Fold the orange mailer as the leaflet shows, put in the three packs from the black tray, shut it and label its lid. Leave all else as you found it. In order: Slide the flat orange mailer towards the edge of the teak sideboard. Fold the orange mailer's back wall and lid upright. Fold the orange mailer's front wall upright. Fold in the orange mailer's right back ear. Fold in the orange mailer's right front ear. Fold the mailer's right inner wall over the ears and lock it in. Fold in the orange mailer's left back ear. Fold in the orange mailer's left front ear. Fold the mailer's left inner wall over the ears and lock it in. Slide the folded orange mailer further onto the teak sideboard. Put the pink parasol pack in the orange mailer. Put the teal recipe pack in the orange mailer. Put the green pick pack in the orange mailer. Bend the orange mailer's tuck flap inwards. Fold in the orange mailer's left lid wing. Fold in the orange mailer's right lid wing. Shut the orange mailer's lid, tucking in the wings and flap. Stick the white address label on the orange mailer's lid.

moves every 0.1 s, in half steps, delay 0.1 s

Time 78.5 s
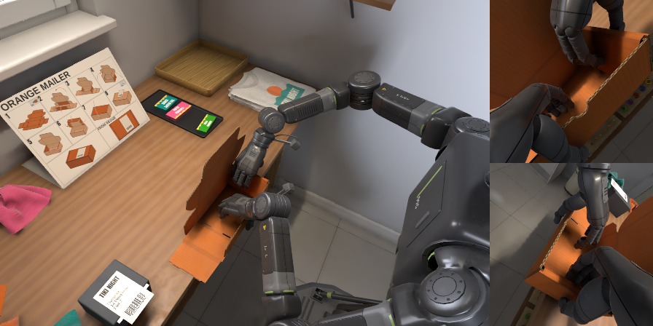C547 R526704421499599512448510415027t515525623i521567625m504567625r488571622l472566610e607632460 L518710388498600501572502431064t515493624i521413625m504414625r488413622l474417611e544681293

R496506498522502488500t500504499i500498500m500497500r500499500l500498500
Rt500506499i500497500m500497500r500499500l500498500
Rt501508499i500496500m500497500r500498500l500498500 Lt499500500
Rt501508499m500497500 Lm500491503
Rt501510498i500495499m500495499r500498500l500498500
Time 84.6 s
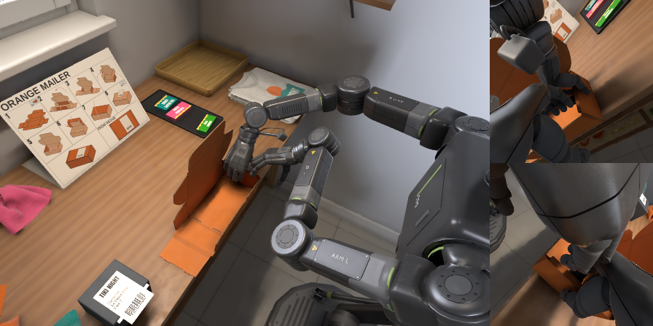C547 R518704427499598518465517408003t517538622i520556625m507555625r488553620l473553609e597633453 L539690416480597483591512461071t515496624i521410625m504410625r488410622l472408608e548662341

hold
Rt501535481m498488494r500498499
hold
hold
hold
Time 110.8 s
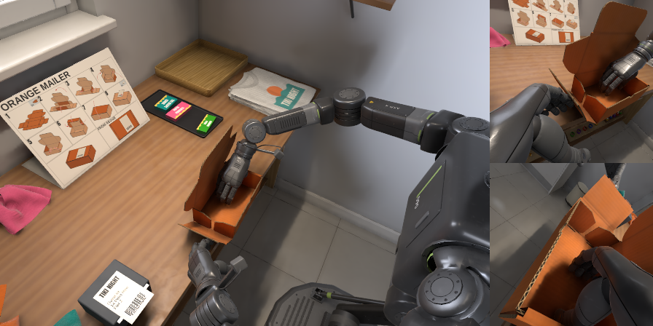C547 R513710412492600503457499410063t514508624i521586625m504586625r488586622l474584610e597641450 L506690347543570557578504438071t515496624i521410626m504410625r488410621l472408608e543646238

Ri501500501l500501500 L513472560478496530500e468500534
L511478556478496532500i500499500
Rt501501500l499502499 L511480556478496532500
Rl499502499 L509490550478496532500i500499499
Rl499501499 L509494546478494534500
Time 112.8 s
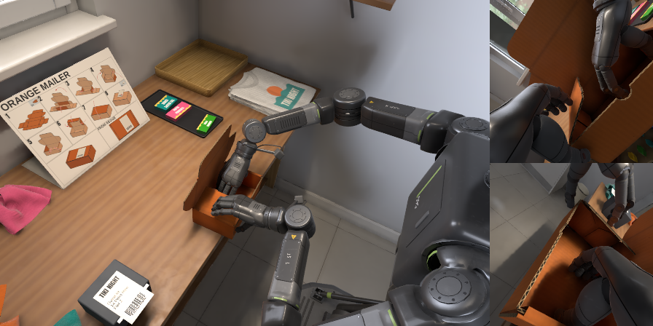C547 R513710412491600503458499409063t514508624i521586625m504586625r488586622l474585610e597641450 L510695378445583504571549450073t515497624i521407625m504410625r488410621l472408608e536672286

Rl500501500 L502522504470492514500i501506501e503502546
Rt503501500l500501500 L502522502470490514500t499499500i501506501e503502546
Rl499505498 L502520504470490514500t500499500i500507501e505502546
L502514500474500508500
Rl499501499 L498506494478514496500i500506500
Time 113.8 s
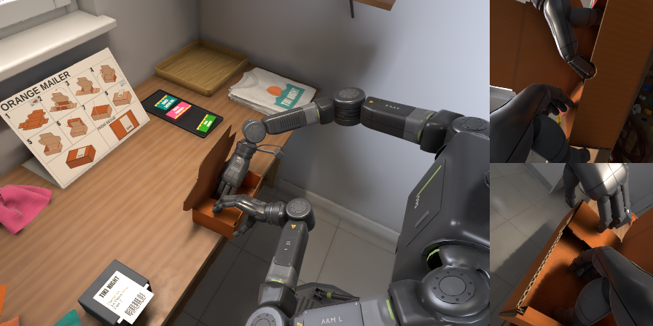C547 R513710412492600503458499409063t515508625i521586625m504586625r488586622l474584611e596641450 L509698377435573480560533427071t515496624i521410625m504410625r488410621l472408608e533669293

Rt503501500l499501500
Ri500497500
L500502498
Rl500502499 L498502496500506496500t500494500i500508500m500506500r500507500l500510501
Rl500502499 L494500494500520488500t500488500i500512500m500511500r500512500l500516501
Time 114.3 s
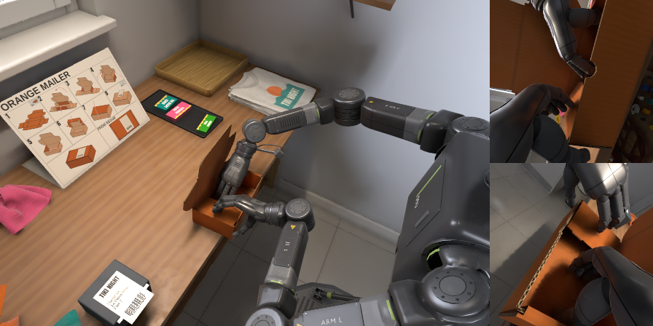C547 R513710412491600503458499409062t515508624i521586626m504586625r488586622l473585610e596641450 L509698377435574480559532426071t515496624i521411625m504410625r488410621l472408608e532669292

Ri500497500 L490500490500530482500t500488500i500513500m500512500r500513500l500515501
Rt503500500l500501500 L488500490500534482500t500501500i500512500m500512500r500512500l500511500
Rl500501500 L488502490500534482500i500512500m501513500r500511500e481458440
L488504492498534480500i500512500m501512499r500504500
Rl499502499 L488508492498534480500t500491500i500501500m501502499r500498500l500495500
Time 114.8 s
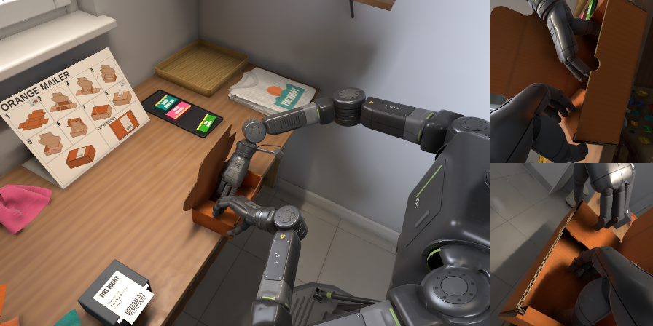C547 R513710412491600503458499409063t515508624i521586625m504586625r488586622l474584611e596641450 L507697376441581496543527414053t515490624i521422626m503422626r488428621l472428609e529662280

Rl499502499 L488510492498534480500
Rl499501499 L488510492500534478500
Ri500497500l500501500 L486510496500534478500
Rt503501501l500501500 L484510498500534480500
Rl499505498 L484510498498534480500
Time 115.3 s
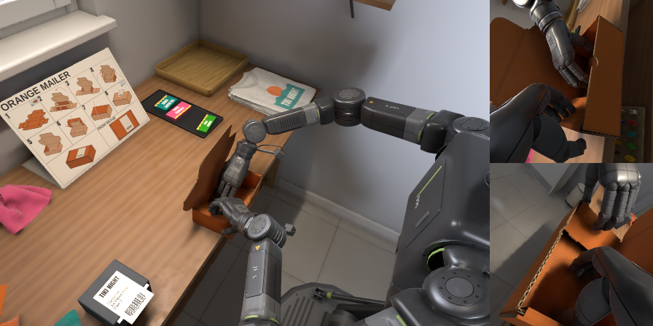C547 R513710412491600503458499409063t515508624i521585625m504586625r488586622l474583611e596641450 L505698376456589512519522404044t515482624i521423626m504423625r488426621l472424609e525651269

L484512500498534480500
Rl499501499 L486512502498534480500e470420514
L486512502498532482500e470416524
Rl500501500 L484508502500526484500e476430528
Rl499506498 L484508502498520488500e488468522
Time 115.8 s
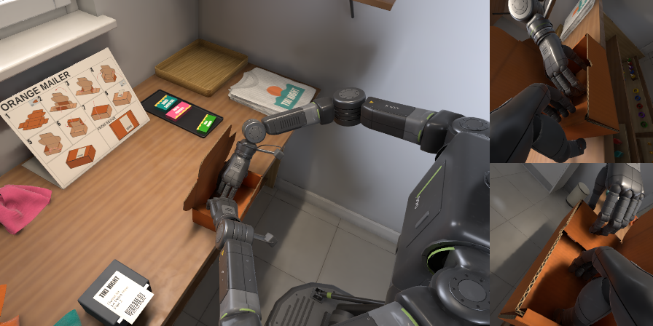C547 R513710412492600504458500409062t515508625i521585625m504586625r488586622l474582611e596641450 L503699377475594522492521402044t515481624i521423626m504422625r488426621l472424609e520634270

Rt502501500 L484508504498520488500e496506518
Ri501497500 L486508506498526486500
Rl499501500 L486510508500532482500t500495499i500505499m500506499l500505500
L488512510500536480500
L492510512498532484500t500495500i500505500m500505500
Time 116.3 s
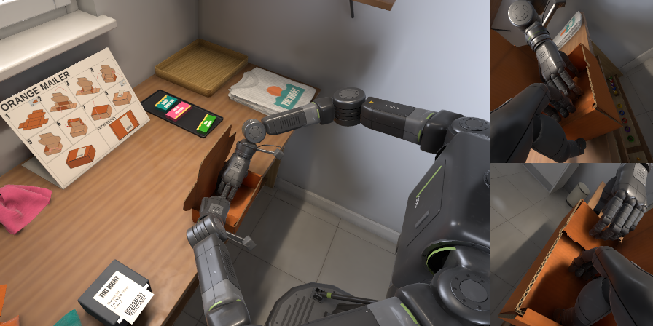C547 R513710412492600504458500409062t516508625i521585625m504586625r488586622l474585610e596641450 L501701378492596525474523406042t515480624i521424625m504424625r488426621l472425609e519636275

Rl500502499 L498508512484518496500t500498500
Rl500502499 L502508512472504506500t500497500i500503500m500504501l500503500
Rt501501499 L504508510464498514500t500497499i500504499m500504500l500504500
Rl500501500 L504508508464498514500t500497500m500504500e485446550
Rt500501500i500498501l500501500 L504506508464498514500t500497500i500503500m500503500l500503500
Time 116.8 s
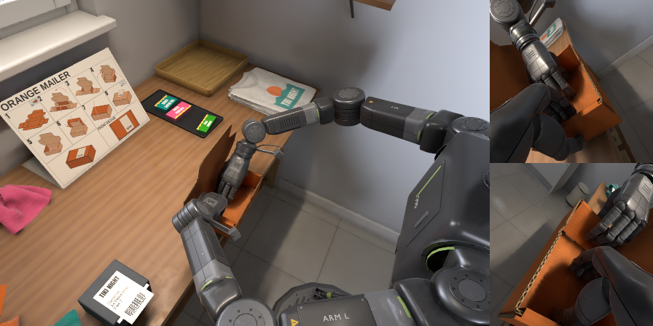C547 R513710412492600503458500409063t516508624i522585625m504586625r488586622l474584611e596641450 L500703381497599511462509408030t515475624i521429625m504430625r488426621l472431609e517636286

L502506506466496514500t501495499m500503500
Ri499498501l499502499 L504506506466496514500t501493499i500503500m500503500
Rt500501500l499502499 L502506504472498512500t501491498i500503500m500503500l500502500
Rl499501499 L502504504484500506500t501491498i500504499m500503499r500501500
Ri500498500l500501500 Lt501489497i500504499m500503499l500502500
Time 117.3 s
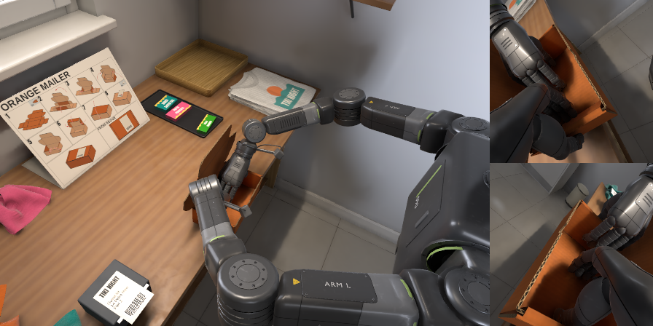C547 R513710412491600503458499409062t515508624i521585626m504586625r488586622l474584611e597641450 L500704381486597482465478409025t515473624i521434625m504434625r488426621l472434609e515625299

Rl500501500 L502500502500500500500t501488497i500504499
Lt501488497m500503500r500501500
Rl499502499 Lt501487497i500504500m500504500
Rt500502501l499502499 L502500500t501486496i500505499r500501500l500501500
Rl499501499 L500498498t501484496i500506499m500505499r500501500
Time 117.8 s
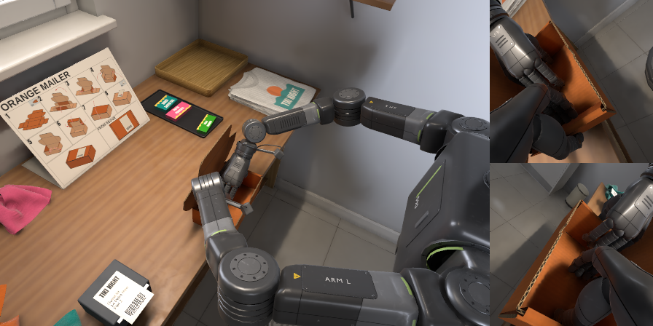C547 R513710412491600503458499409063t515508624i521585626m504586625r488586622l474584611e597641450 L500704381484597480465476409022t515472623i521436624m504434625r488427621l472436609e515625300

Rl500501500 L500498494t501482495i500507498m500506498r500502500l500502500
Rl499506498 L498498494t501481495m500507498
L498498494t502481494i500509497m500509497r500502500
Ri501498500 L498498492t502481494i499511497m500510497r500502500
Rl500501500
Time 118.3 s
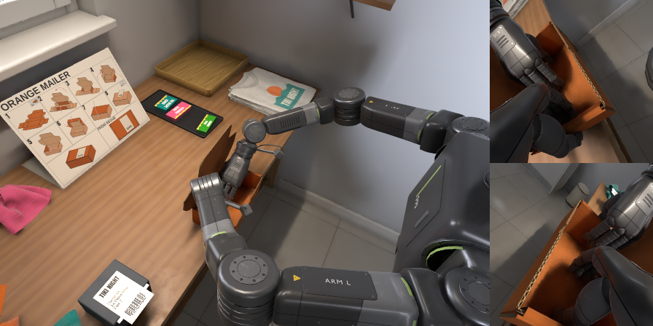C547 R513710412492600503458499409062t515509625i521586626m504586625r488586622l474584611e596641450 L500704380485597481465476409021t515470624i521435625m504433626r488430621l472438609e515625299

L498500492502500500500t502480493i499512496m500512496r500502500
Rt499500500l499501499 L498500492
Ri500497500l499502499 Lt502479492i500514495r500502500
Rl499501499 L498500494500498498500t503479492i500515496m501513495r500502500
Rt499500499l500501500 L498500496502498498500t503478491i500515495m501513495r500502500l500502500
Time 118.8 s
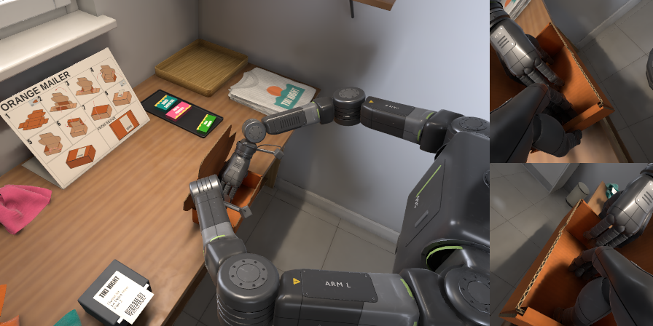C547 R513710412492600503458500409062t516509625i521586625m504586625r488586622l474584611e596641450 L500704379485597482464478409018t515467623i520435625m503434626r488432621l472438609e515625297

Rl500501500 Lt503479491i500515495m501512495r500503500
Rt499500500l499505498 Lt502479492i500514495m500511496l500502500
Lt502480492i500512496m500509497r500503499
Rl499501499 Lt503479491i499513496m500509497r500503499l500502500
Rt499501500 Lt503476490i499515495m501511496l500502500
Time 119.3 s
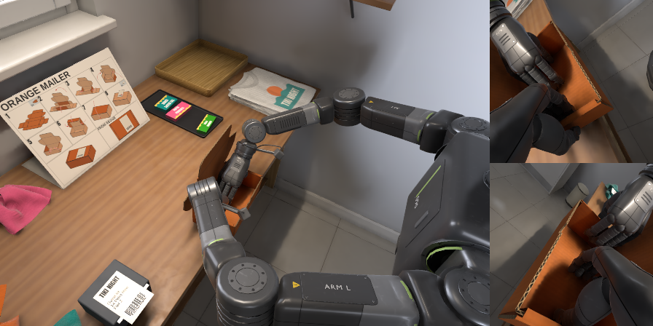C547 R513710412492600503458499409063t515508624i521585625m504586625r488586622l474584611e596641450 L499704378486598483465479409005t515461622i521442624m504441624r488437620l472441609e515626296

Rl500501500 Lt503475489i499516494l500502500
Rl499506498 Lt503473487i499517493m501512495r500501500l500502500
Lt504471486i499518493m500513495r500501500l500503500
L502500500t504470485i500518492m500513494r500502500
Rl500501500 L502500500500500500500i500517492
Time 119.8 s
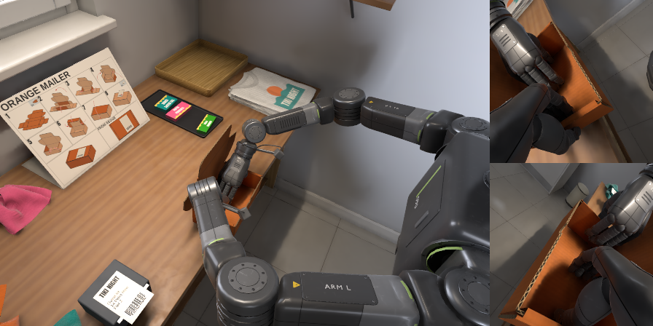C547 R513710412492600503458499409062t515508624i521585625m504586625r488586622l474585610e596641450 L499704379486598483465479409004t515462623i520443625m503442625r488439620l472444609e515626296

L500502500502500500500t503477490i499513494m502510495
Rl499501499 L502504498504500498500t501484494i498509496m501508496r500499501
Rl499502499 L502506498506500498500t501489497i499506498m501506498l501501500
Rl499501499 L502506498508500496500t500492498i499504499m500505498
Rl500501500 L500506498t500494498i499503499
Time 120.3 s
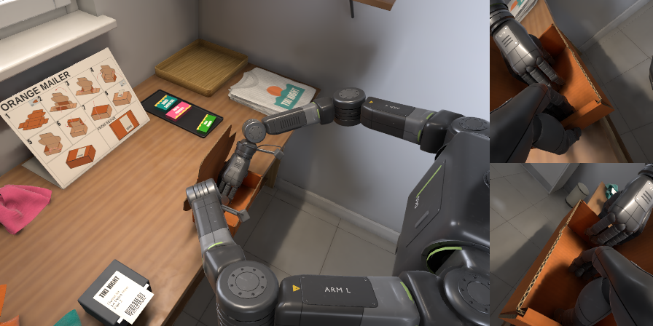C547 R513710412492600503458499409062t515508624i521585625m504586625r488586622l474583611e596641450 L499704379487598486464482408005t515463623i521443624m504443625r488440621l472444609e515627295

Rt499501501l500501500 L500506498504500498500t501495499i500501500m500503499
Ri501498501 Lt501496499
Rl499502499
Rl499502499 Lt501496499i500501500m500502499l499500500
Lt500497499
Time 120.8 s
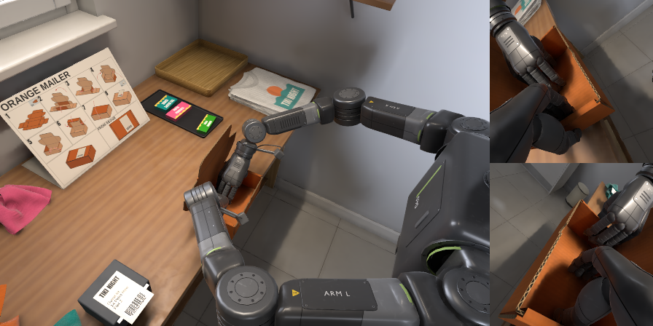C547 R513710412492600503458499409062t515508625i521585626m504586625r488586622l474583611e596641450 L499705379488599490464486408007t515465624i521444625m504443625r488440621l473445609e515628294

Rl500501500
Rl499506498 Lt501495499m500503499l500501500
Rt499498499i500501500m500503500r500503500l499508498 L500502498500500500500
R506508504t498494499i500505500m500505500r500505500l499508498 Lt502482494i499507497m501505498r500501500
R506496504t498493499i500506499l499507498 Lt504469485i499515493m501509496r500503499l501501499
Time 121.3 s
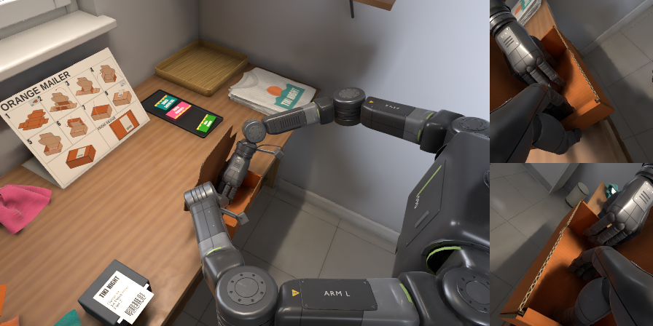C547 R513710412492600503458499409063t515508625i521586626m504587625r488588622l473587610e596641450 L499705379488599490464486408006t515465624i521444625m504443625r488440621l472445610e515628294

R508470502t500495500i501506500e504476512 Lt506460477i499520490m501512494r500504499l501502499
R510440500e506458520 Lt506462478i499519491r500504499
R514414504i500501500e516446528
R520406506t501499500i499499500e518450528 L502502496t505463479r500503499
R524418518498512500500e532456534 L502502498i496520490
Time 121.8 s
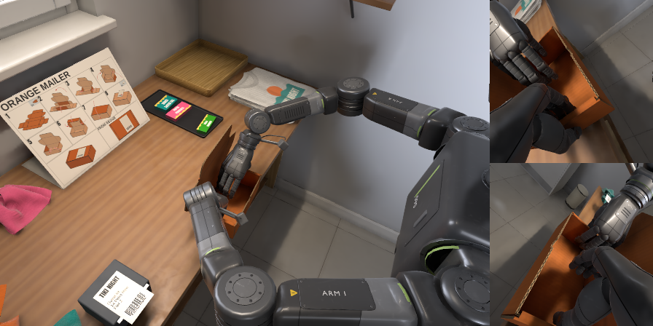C547 R515698413492600504458500409073t514503625i521592626m504590625r488591622l473593608e598634454 L499705379488599490463486408003t517463623i524444624m505444624r488443620l473445609e515628293

R526442528496530502500i500499500e546464539 L502504500
R528464540494544502500e559470541 L502500502
R531474546494548502500t500501500 L502496502
R531478550494550504500 L500496500500506500500
R533482550494550504500 L500496498500514500500
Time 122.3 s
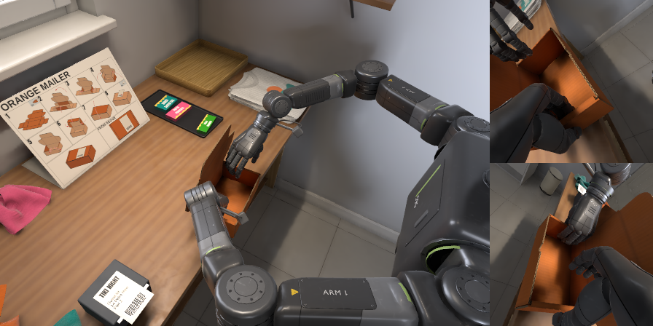C547 R521686422491600503433496426073t515503624i521591626m504590625r488591622l473593608e611625463 L499705379489599490463486408003t516463623i522444624m505444624r487444620l473446609e515628294

R533478550492550504500 L502496498500520500500
R533478550492552504500 L502496498500522502500
R533480548494550502500e552472517 L502498498500522502500
R533480548494550502500 L502498498500522500500
R533480548494550502500 L502498498500516500500
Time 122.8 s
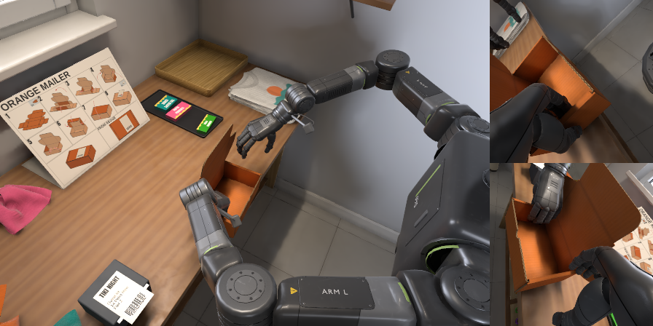C547 R529682435489599502408490463072t515503624i521591626m504590625r488591622l473593608e627618470 L499705380487599492448486416003t518462623i522443625m505445624r488445619l473447609e516630295

R533480548492552504500 Lt502464480i498523489m500510495r500501500l500501500
R531480548494552504500
R531480548494550502500
R522484534496536502500
hold
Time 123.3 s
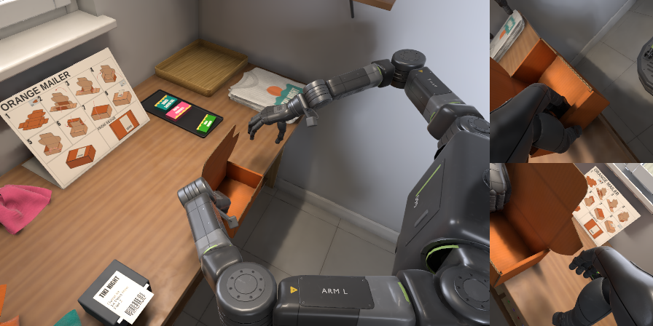C547 R537677448486599501401486506072t515503624i521591626m504590625r488591622l473593608e640618473 L499704380486599493444486419003t517462623i520443625m504445624r488446619l473448609e516631296

R502498500500504500500 Lt501465480m501511495r500501500
hold
hold
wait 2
R504496496 L500498494
R506496496 L500498492
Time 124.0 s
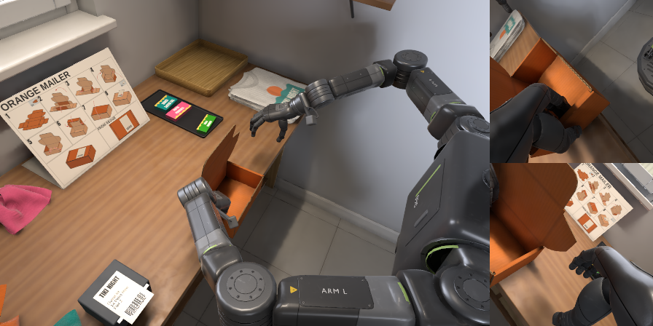C547 R538677449486599502402486510072t515503624i521591626m504590625r488591622l473593608e641618473 L499704380486599493444486419003t517462623i520443625m505445625r488447620l473448609e516631296

L502498494498500500500
L502498496
Lt500465481r501502500
hold
hold
B503499502
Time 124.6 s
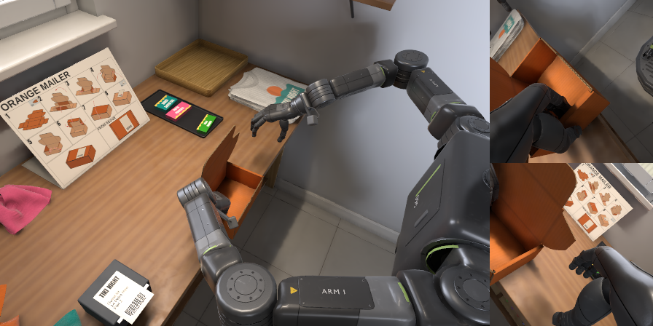C547 R538676449486599502401486510072t515503624i521591626m504590625r488591622l473593608e642618473 L499704379486599492444486419003t517462623i520443625m505445625r488447620l473448609e516631296

B511497507
B522493513
B533490520
B543488525
B550486529
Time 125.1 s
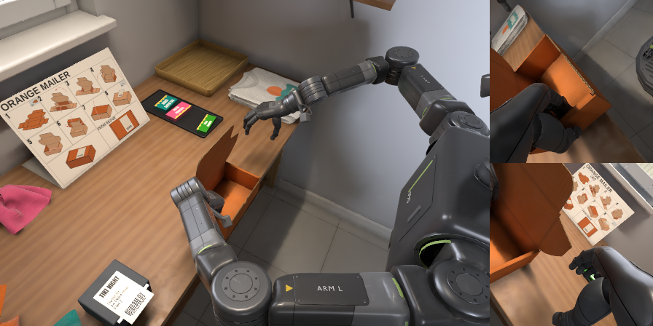C547 R530676450486599502401486507072t515503624i521591626m504590625r488591622l473593608e631618479 L493704379486599492446486417003t516462623i520443625m505445625r488446621l473448609e512631298

L496502502t500464480i499522489r500504498 B554484531
B557484534
B558484535
B558484535
B555485533
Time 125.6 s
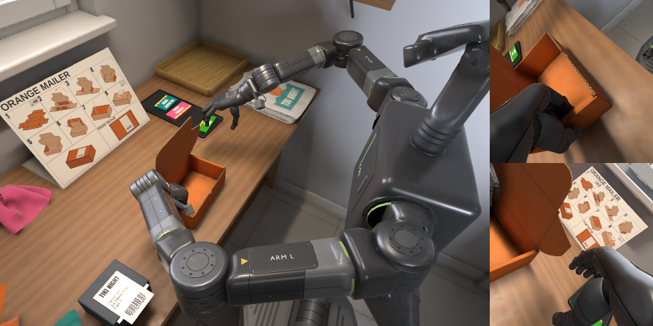C547 R495677459486599499401486495072t515503624i521591626m504590625r488591622l473593608e593618499 L467704384488599490456486411003t516462623i522444625m505445625r488446620l473448609e495631305

B549486529
B543487525
B534490520
B525493515
B514496509
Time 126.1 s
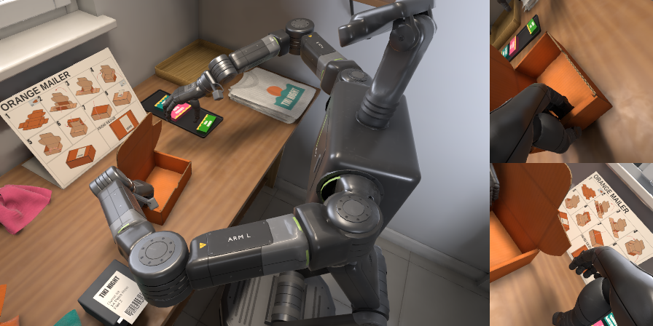C547 R464677463486599498402486485072t515503624i521591626m504590625r488591622l473593608e559618512 L444705385489599489465486407003t516463623i522444625m505445625r488446620l473448609e481631308

hold
hold
hold
hold
hold
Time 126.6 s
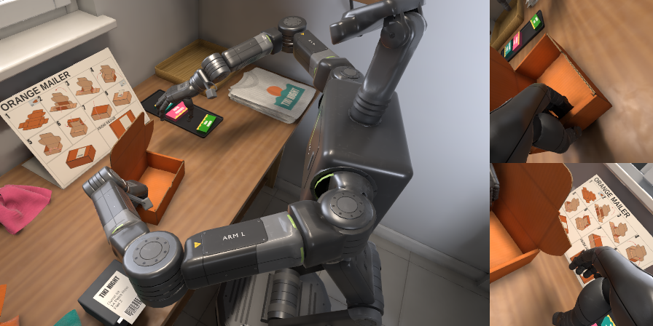C547 R461676462486599498402486484072t515503624i521591626m504590625r488591622l473593608e554618513 L441704384488599489467486407003t516462623i522444625m505445625r488446620l473448609e479631309

hold
hold
hold
hold
hold
